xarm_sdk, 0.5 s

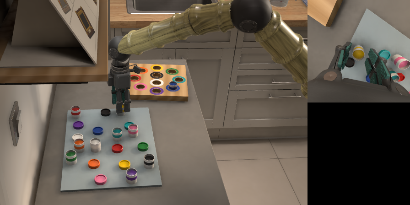R 742 -575 915, 0 0 -100, 0 100 0, 50. Camera 1083 715 1833, -28 -78 -56, -95 32 3
arm.set_servo_cartesian([742.2, -574.8, 915.2, -179.9, -0.2, -179.9])
arm.set_gripper_position(383)

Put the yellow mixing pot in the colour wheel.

arm.set_servo_cartesian([742.2, -574.8, 907.7, -179.8, -0.2, -180.0])
arm.set_gripper_position(79)
